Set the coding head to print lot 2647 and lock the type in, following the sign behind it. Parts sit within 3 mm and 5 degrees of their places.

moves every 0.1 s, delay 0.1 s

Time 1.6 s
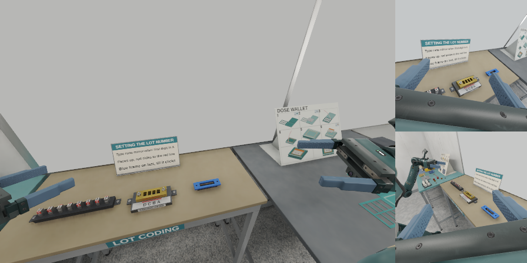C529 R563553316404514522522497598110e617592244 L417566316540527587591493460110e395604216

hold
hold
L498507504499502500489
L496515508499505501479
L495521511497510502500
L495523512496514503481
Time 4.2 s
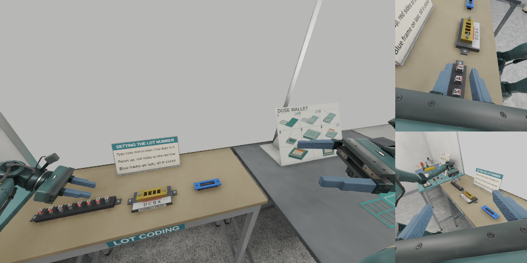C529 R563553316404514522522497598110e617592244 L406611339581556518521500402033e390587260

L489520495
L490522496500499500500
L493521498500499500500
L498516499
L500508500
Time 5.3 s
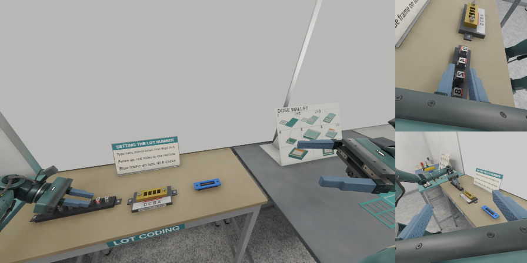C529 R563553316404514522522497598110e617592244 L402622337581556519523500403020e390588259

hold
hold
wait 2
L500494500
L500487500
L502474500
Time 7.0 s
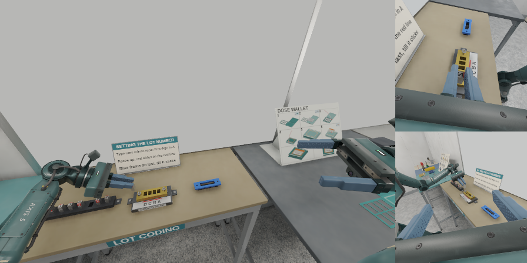C529 R563553316404514522522497598110e617592244 L447608346585547524524507403013e404600260

L547505509503500497500
L532509507502500498500
L517512504
L506510501
hold
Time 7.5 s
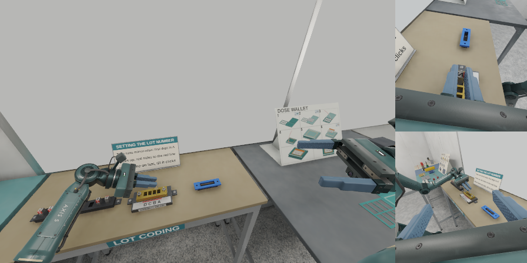C529 R563553316404514522522497598110e617592244 L461612349586544526524509403013e411603262

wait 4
L499499500
hold
hold
hold
L500501499
L502503499
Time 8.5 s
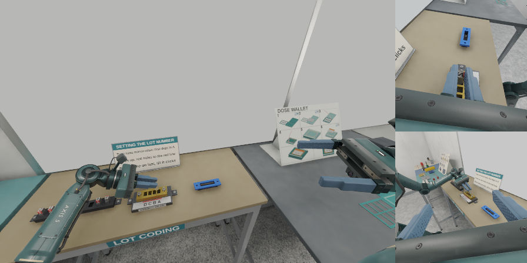C529 R563553316404514522522497598110e617592244 L461612349586544526524510403013e411604262

L503505499500500499500
L504505499
L503505499
L502505500
L500505500
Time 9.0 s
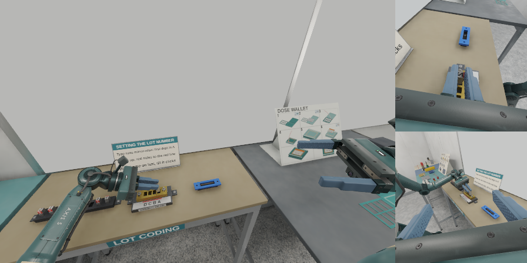C529 R563553316404514522522497598110e617592244 L463614348586543526524509403013e412605261

L499504499499500501500
L499503498497500502500
L500503500495500505500
L501504501493500507500
L501505502492500507500
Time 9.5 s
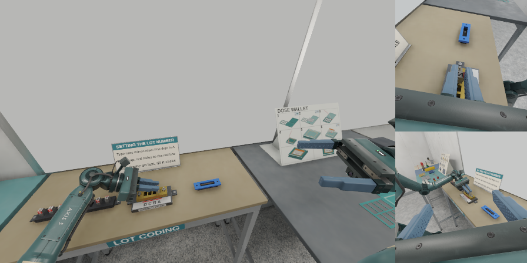C529 R563553316404514522522497598110e617592244 L463616348585547524524507403013e411604261

L501506502493500505500
L501506501496500503500
L500505501
hold
L500501500
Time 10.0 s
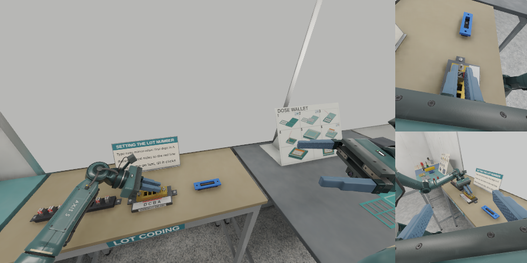C529 R563553316404514522522497598110e617592244 L463619349581555519523500403013e411602265

hold
L500500500
L500500500500500500510
hold
hold
hold
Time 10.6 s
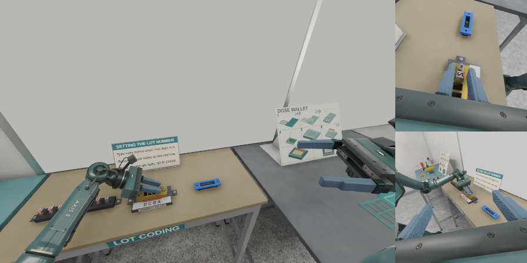C529 R563553316404514522522497598110e617592244 L463619349581555519523500403023e411602265

hold
L500494500
L499487500500499500500
L493482499500491501503e495503491
L485482498499479502500e490509477
L480487498498469503500e488513468
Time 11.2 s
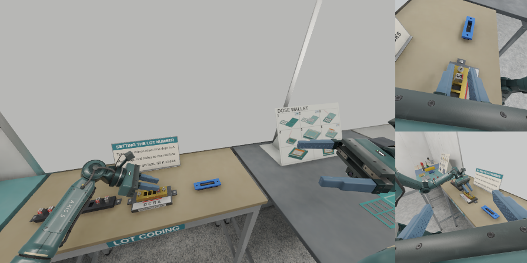C529 R563553316404514522522497598110e617592244 L462614349578556526532500405026e410602264

L479493499497463505500e491513468
L480497499495460506500e498512475
L480498499493459506500e505510485
L479500499491459505500e512509495
L478500499490460504503e519508504
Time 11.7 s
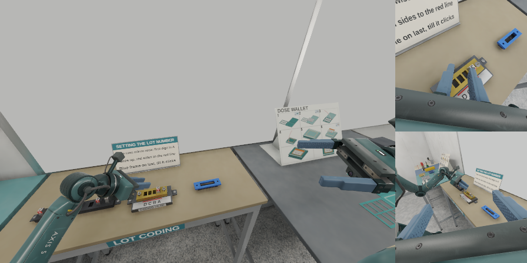C529 R563553316404514522522497598110e617592244 L450611348536568564587499451026e409608251

L477500498490460503500e515503511
L478500498492459502500e499492517
L479500498494459500500e478477522
L479500497496460499500e465462528
L478501496499460499500e465455530
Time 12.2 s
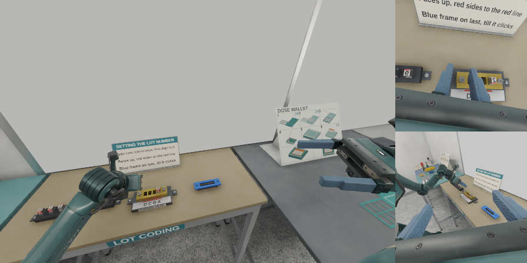C529 R563553316404514522522497598110e617592244 L439611346487578562598500521029e405601260

L477501495502459500500e476457531
L478500495504459501500e489462531
L479500494505460503503e501470530
L482500495504465504500e509479526
L487500496503471504500e511483522
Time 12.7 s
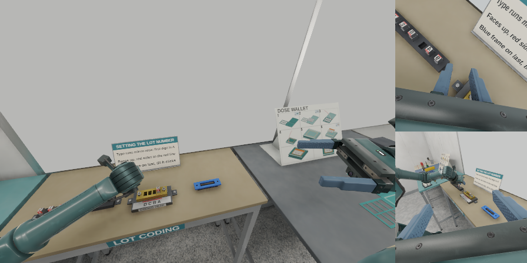C529 R563553316404514522522497598110e617592244 L427611344445572542561500579032e400583275

L490500497503475504500e505468525
L489501496502474505500e503447531
L484502495501468506500e511438534
L481502494501463505500e520447530
L480503494501463504500e523465522
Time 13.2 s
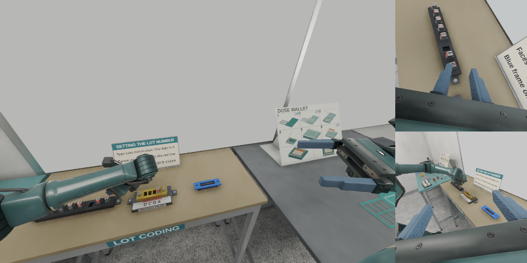C529 R563553316404514522522497597110e617592244 L421612342425565513518501598032e403565287

L482507494500468502500e520481514
L486512496500479500500e513492508
L490513497500489500500e506498503
L495508498e502500501
hold
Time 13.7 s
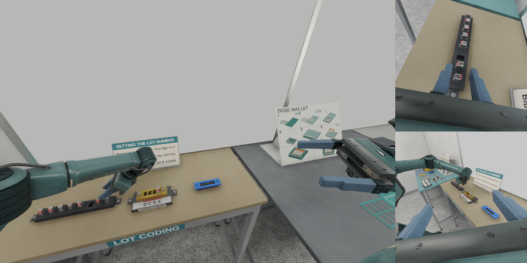C529 R563553316404514522522497598110e617592244 L413615340424562482476500597032e412555294

L500501500
hold
L500503500
L499509500499500499500e503498502
L499514500499500499497e504499501
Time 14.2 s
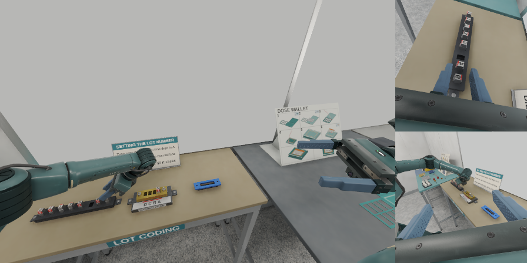C529 R563553316404514522522497598110e617592244 L413618340424563481477500597032e412555294

L499514500e504502501
L499512499
hold
hold
L500500500500501500471
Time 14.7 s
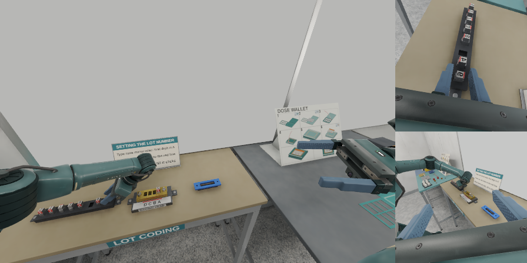C529 R563554316404514522522497598110e617592244 L412622339425563481476501597029e414556294

hold
hold
hold
hold
hold
L500493500e500492502
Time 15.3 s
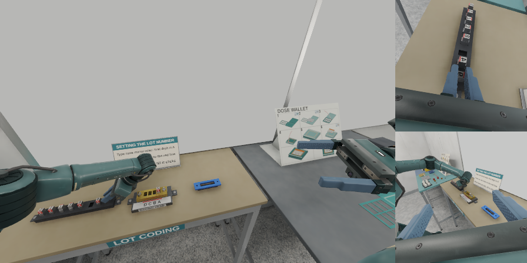C529 R563554316404514522522497598110e617592244 L412622339424563482477501597013e413556294

L501485500e500485503
L503474501500501500500e499475502
L505468501499505500500e499468502
L511474503499519501500e496468499
L517486505499533502500e490477495
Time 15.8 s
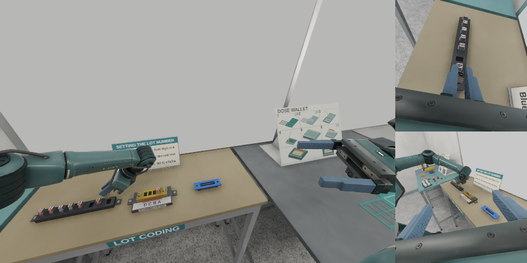C529 R563553316404514522522497598110e617592244 L415610340423563491489501599013e412543295

L520493505499540501500e487481493
L519496505498542500500e483482490
L519499506498542499500e477485486
L519500506497541497500
L520500505494541495500
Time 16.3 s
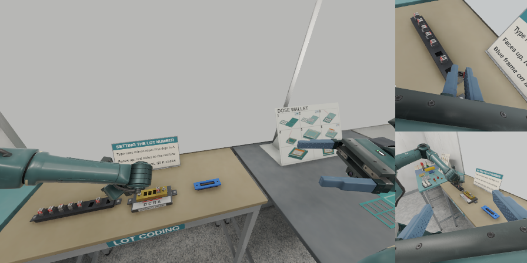C529 R563553316404514522522497598110e617592244 L425609343437564544559504580013e402535289

L520501504491541494500
L520502504488540493500e473485475
L519502503485539494500
L519501502482538496500
L519501502482539498500e488496486
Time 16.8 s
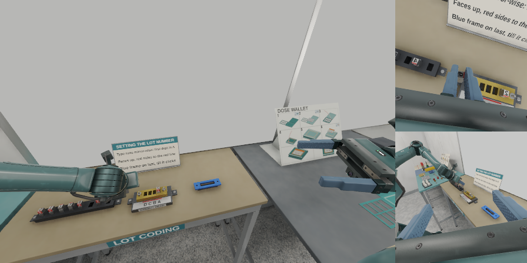C529 R563553316404514522522497598110e617592244 L435609345483581556598506520013e390527278

L520501502485540500500e493499492
L520501502490541502500
L520500502499541501500
L519500502507540498500
L516500501512535494500
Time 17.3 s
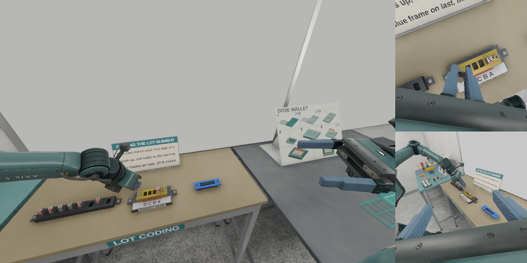C529 R563553316404514522522497598110e617592244 L444609346516587546590506457013e387527275

L514500501513530491500
L513500499512526489500
L511499500511522488500e485534485
Re500500500 L510499501510520488500e485548483
L508499500510520488500e490557483
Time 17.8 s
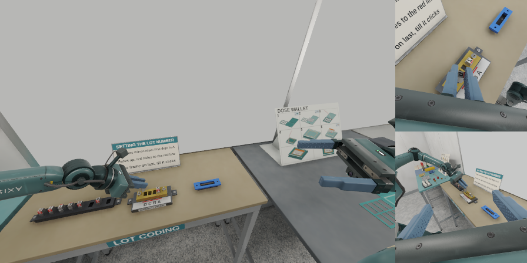C529 R563553316404514522522497598110e617592244 L451609347555569547559507420013e378543266

L510499500509522488500e498559487
L512501500508525488500e509555498
L514504500506525488500
L513508501504518492500
L510510501502509497500
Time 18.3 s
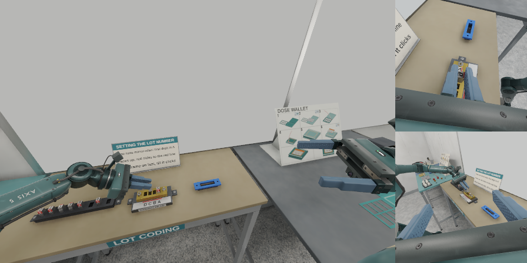C529 R563553316404514522522497598110e617592244 L457612347582551527526508404013e382568265

L505507501
hold
hold
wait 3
L500501501
L500503502501500501500
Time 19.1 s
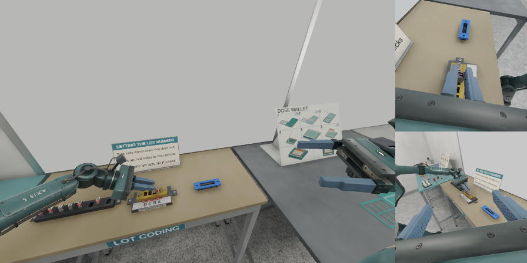C529 R563553316404514522522497598110e617592244 L458613347582551525524509403013e383569266

L500505503501499501500
L500506502
L500506501
L499504499499500501500
L498503498498500502500
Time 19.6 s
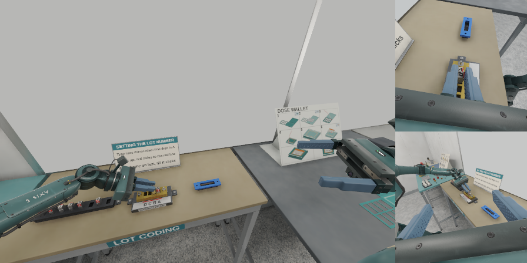C529 R563553316404514522522497598110e617592244 L458616348582551526525510404013e384570267

L499503499495500504500
L501504501493500506500
L501506502493500507500
L501506502494500506500
L501505502495500504500
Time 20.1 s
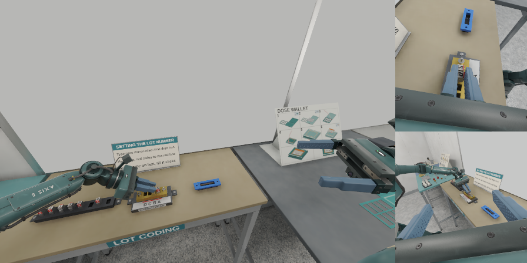C529 R563553316404514522522497598110e617592244 L458618348578559522524503403013e385567270

L500505501
L500504500
L500502500
hold
L500500500500500501500
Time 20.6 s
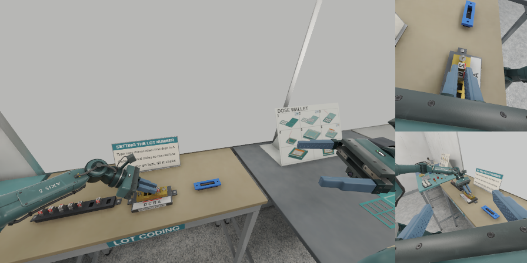C529 R563553316404514522522497598110e617592244 L459620349576563519524500403013e387566272

hold
hold
L500500500500500500510
hold
hold
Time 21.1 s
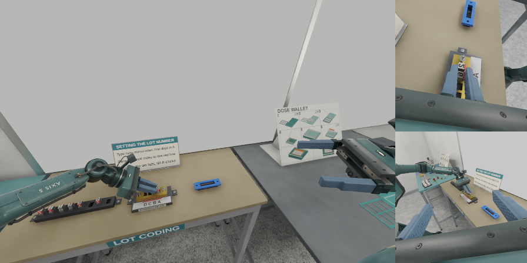C529 R563553316404514522522497598110e617592244 L459620349575563519524500403022e387566273

hold
L500497500
L500490500
L493483499500500500503
L482480496500500499500
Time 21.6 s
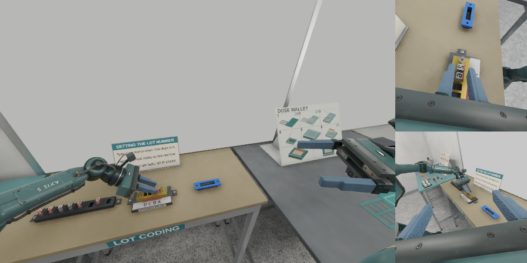C529 R563553316404514522522497598110e617592244 L458616349575563519524500403026e386564272

L468483494500500498500
L457490492501500497500
L450497490501501497503
L449500489500501497500
L449500490500501497500
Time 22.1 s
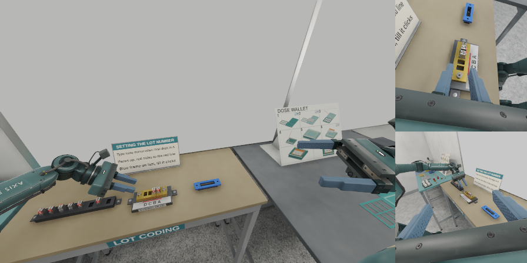C529 R563553316404514522522497598110e617592244 L436611344578560519524500403029e378563262

L449500490500500497500e491497486
L451502490500500497503
L453504491501501498500
L463509493500501498500
L476513496500500499500
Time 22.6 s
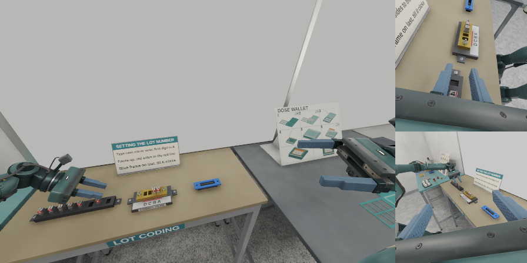C529 R563553316404514522522497598110e617591244 L411613339581556519523500403032e376563257

L490512498
L497507499
hold
hold
hold
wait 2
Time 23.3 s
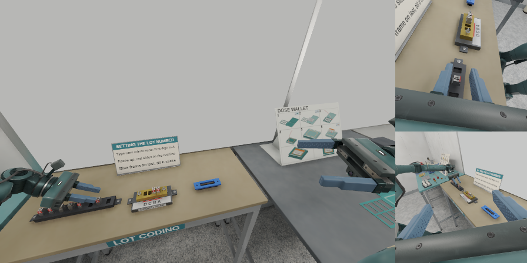C529 R563553316404514522522497598110e617591244 L408616339581556519523500403032e376564257

hold
L501500501
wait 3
L499506500
L499512501500499500497
L500515501
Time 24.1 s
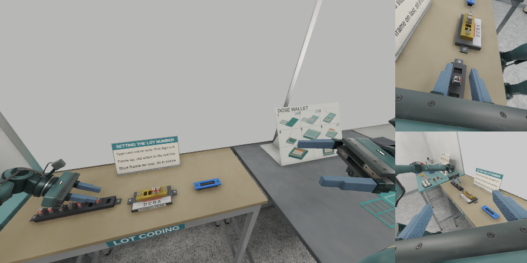C529 R563553316404514522522497598110e617591244 L408617339580556519523500403032e377565258

L499512501500499500500
L499507500
hold
hold
L500500500500500500471
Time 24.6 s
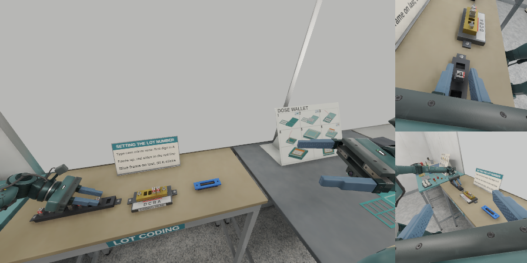C529 R563553316404514522522497598110e617591244 L408621339580556520524500403029e378567258

hold
hold
hold
hold
hold
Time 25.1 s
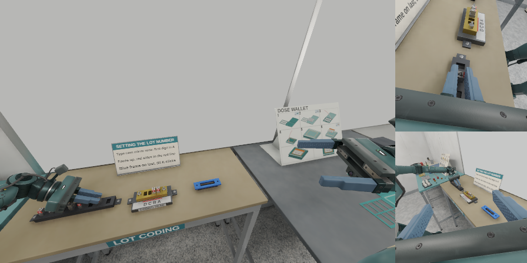C529 R563553316404514522522497598110e617591244 L408621339580556520524500403013e378567258

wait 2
L500495500
L500487500
L501476500
L505470501
L521472503502500499500
L539479507504500497500
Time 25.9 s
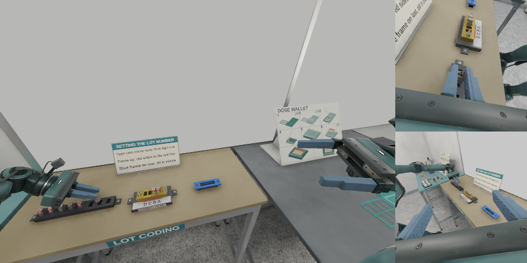C529 R563553316404514522522497598110e617591244 L410612340580556520525500403013e375563256

L552489508505500496500e501500502
L555496509505500495500
L555499509505500495500
L554501509505500495500
L550502508504500496500
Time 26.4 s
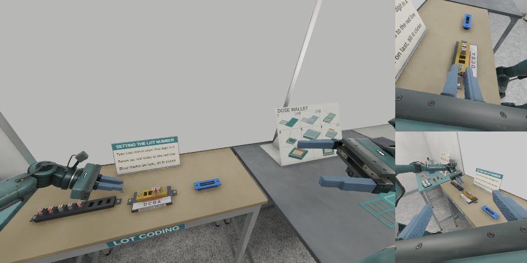C529 R563553316404514522522497598110e617592244 L437608344584548525525507403013e378566259

L544506507504500497500
L529510505502500498500
L515513503
L504509501
hold
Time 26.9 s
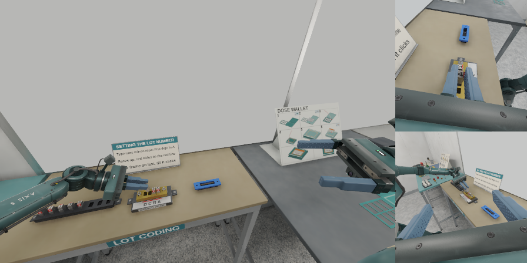C529 R563553316404514522522497598110e617592244 L453612347586544526525510404013e382571263

hold
hold
L500501500
L501503501
L503505501
L502506501
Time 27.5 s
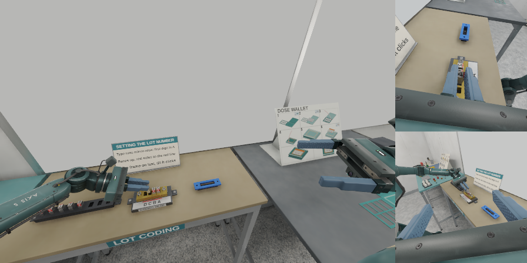C529 R563553316404514522522497598110e617592244 L453613347586544526525510404013e382571264

L501506501
L500505500499499501500
L499503498498499502500
L498502498497500503500
L500504500495500505500
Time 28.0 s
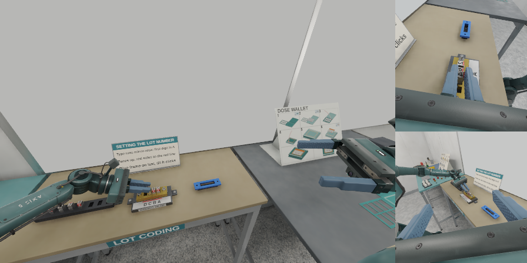C529 R563553316404514522522497598110e617592244 L454616347585545526525509404013e383572264

L502505502493500506500e503488512
L502506502493500506500
L501506502494500506500
L501505502
L500504501
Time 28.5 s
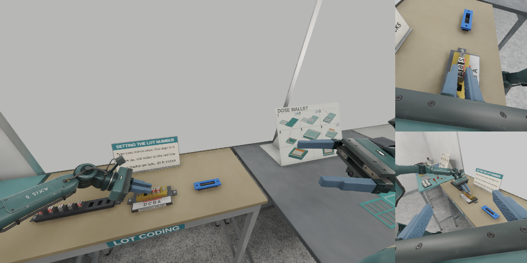C529 R563553316404514522522497598110e617592244 L454618348580556521525500403013e385567269

hold
hold
L500500500500500500510
hold
hold
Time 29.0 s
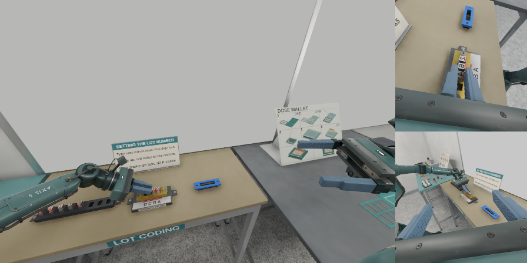C529 R563553316404514522522497598110e617592244 L454619348580557521525500403015e385567269

hold
hold
L500496500
L500488500
L492482499499494502503
L479480497498485505500
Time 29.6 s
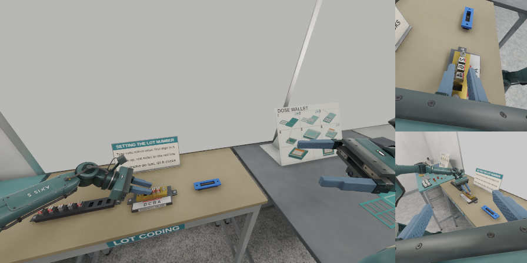C529 R563553316404514522522497598110e617592244 L454616348580557521525500403024e383565268

L473486495497477507500
L475493496496473508500
L478499497495472508500e487465486
L479501498495473507500e492460493
L480501498495475505500
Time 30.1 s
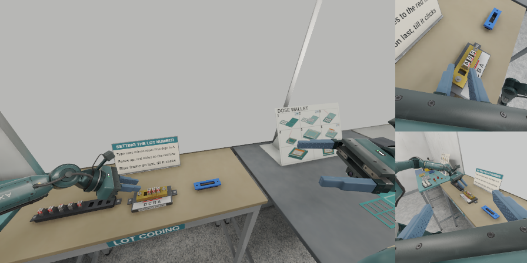C529 R563553316404514522522497598110e617592244 L443611346560567544559500420026e375552259

L481501498495476504500e497480495
L480501497495474503500e495499492
Re499499499 L475500497496470502500e494513487
L471499498497466502503
L467499497499461501500
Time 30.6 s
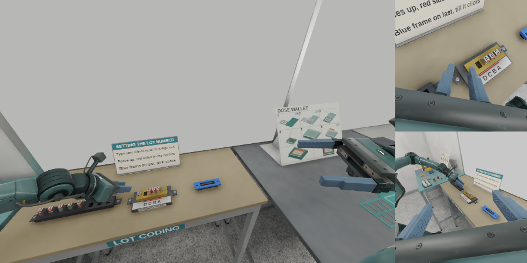C529 R563553316404514522522497598110e617592244 L431611344527575560591500459027e372547254

L466498496502458500500
L465499495505457499500
L465499494506458500500e503510506
L466499493507459501500e508510514
L466499493508458503500e510511519
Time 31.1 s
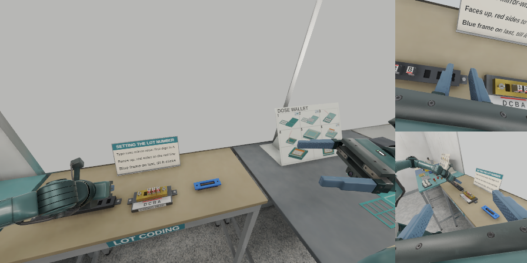C529 R563553316404514522522497598110e617592244 L413611341479572566595500531029e373553255

L467500492507458504500e513510524
L467500492506458505503
L468500491505458506500e518508528
L468501490503458506500e520498531
L468501491502459505500e522487533
